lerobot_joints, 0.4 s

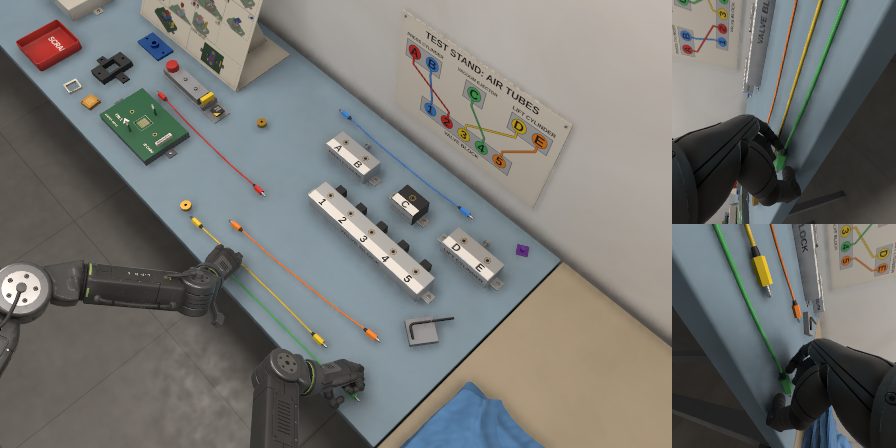R joints 92 1 -119 55 -123 72 -123, 674 -83 -1, 2 -56 -83, 100 1 1, 18, tips 13 19 90, 14 61 91, 5 37 62, -9 34 56, -18 33 50. L joints 97 34 -123 77 48 -61 54, 662 315 0, 0 56 -83, -100 -1 -1, 12, tips 14 -22 90, 14 -57 91, 5 -37 63, -8 -34 56, -18 -33 50. Torso joints 599. Base. Camera 422 -324 1235, 35 38 -86, 73 -69 -1
{"right_j1.pos": 91.7, "right_j2.pos": 0.6, "right_j3.pos": -119.2, "right_j4.pos": 54.9, "right_j5.pos": -123.0, "right_j6.pos": 72.2, "right_j7.pos": -122.9, "right_grip.pos": 22, "right_thumb_x.pos": 12.9, "right_thumb_y.pos": 18.7, "right_thumb_z.pos": 89.6, "right_index_x.pos": 13.8, "right_index_y.pos": 61.4, "right_index_z.pos": 90.5, "right_middle_x.pos": 4.8, "right_middle_y.pos": 36.8, "right_middle_z.pos": 62.5, "right_ring_x.pos": -8.6, "right_ring_y.pos": 33.7, "right_ring_z.pos": 55.9, "right_little_x.pos": -18.3, "right_little_y.pos": 33.2, "right_little_z.pos": 50.0, "left_j1.pos": 97.4, "left_j2.pos": 34.4, "left_j3.pos": -123.4, "left_j4.pos": 76.8, "left_j5.pos": 48.1, "left_j6.pos": -61.2, "left_j7.pos": 53.9, "left_grip.pos": 15, "left_thumb_x.pos": 13.8, "left_thumb_y.pos": -22.0, "left_thumb_z.pos": 89.9, "left_index_x.pos": 14.2, "left_index_y.pos": -57.4, "left_index_z.pos": 91.2, "left_middle_x.pos": 5.2, "left_middle_y.pos": -36.7, "left_middle_z.pos": 62.7, "left_ring_x.pos": -8.5, "left_ring_y.pos": -33.7, "left_ring_z.pos": 56.0, "left_little_x.pos": -17.5, "left_little_y.pos": -33.2, "left_little_z.pos": 50.3, "t1.pos": 599.4, "forward.pos": 0.0, "left.pos": 0.0, "turn_left.pos": 0.0}

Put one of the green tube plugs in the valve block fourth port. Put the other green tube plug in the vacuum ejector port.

{"right_j1.pos": 92.2, "right_j2.pos": 1.0, "right_j3.pos": -119.1, "right_j4.pos": 55.9, "right_j5.pos": -122.7, "right_j6.pos": 72.8, "right_j7.pos": -123.0, "right_grip.pos": 11, "right_thumb_x.pos": 13.9, "right_thumb_y.pos": 26.0, "right_thumb_z.pos": 87.9, "right_index_x.pos": 14.8, "right_index_y.pos": 54.3, "right_index_z.pos": 88.8, "right_middle_x.pos": 4.8, "right_middle_y.pos": 36.8, "right_middle_z.pos": 59.5, "right_ring_x.pos": -8.6, "right_ring_y.pos": 33.7, "right_ring_z.pos": 53.9, "right_little_x.pos": -17.3, "right_little_y.pos": 33.2, "right_little_z.pos": 48.0, "left_j1.pos": 97.5, "left_j2.pos": 34.3, "left_j3.pos": -123.3, "left_j4.pos": 76.2, "left_j5.pos": 48.7, "left_j6.pos": -61.1, "left_j7.pos": 52.8, "left_grip.pos": 2, "left_thumb_x.pos": 14.9, "left_thumb_y.pos": -30.6, "left_thumb_z.pos": 86.9, "left_index_x.pos": 15.3, "left_index_y.pos": -49.0, "left_index_z.pos": 88.1, "left_middle_x.pos": 5.2, "left_middle_y.pos": -36.7, "left_middle_z.pos": 59.7, "left_ring_x.pos": -8.5, "left_ring_y.pos": -33.7, "left_ring_z.pos": 52.9, "left_little_x.pos": -17.5, "left_little_y.pos": -33.2, "left_little_z.pos": 48.3, "t1.pos": 598.5, "forward.pos": 0.1, "left.pos": 0.0, "turn_left.pos": 0.0}
